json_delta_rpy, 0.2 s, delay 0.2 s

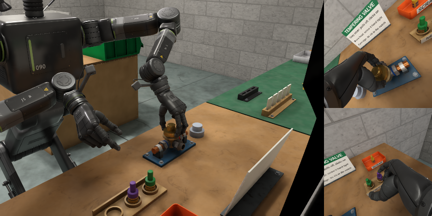R 498 -48 161, 54 54 -64, 71 -71 0, 45, tips 15 6 124, 15 88 126, 6 44 74, -10 41 66, -21 39 60. L 490 203 88, 0 1 -100, -100 -4 0, 46, tips 16 -16 124, 24 -77 125, 6 -76 125, -10 -41 57, -21 -41 52. Base. Camera 1042 -486 563, -60 69 -40, 75 66 2

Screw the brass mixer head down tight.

{"left": {"position": {"x": -0.4, "y": 0.2, "z": -0.3}, "rotation": {"roll": -0.3, "pitch": -0.2, "yaw": -10.1}, "grip": 0.32, "ring": {"ring_x": -0.4, "ring_y": -1.2, "ring_z": -1.1}}}
